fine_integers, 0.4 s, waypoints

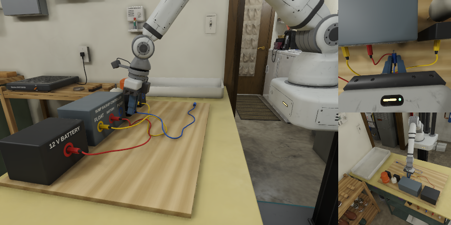R 680 130 72, 25 -1 -97, -3 -100 0, 13. Base. Camera 410 803 308, 18 -93 -33, -98 -19 -2
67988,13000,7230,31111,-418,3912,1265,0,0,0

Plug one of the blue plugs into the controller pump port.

68428,12969,7004,31113,-547,3917,39,-11,0,0
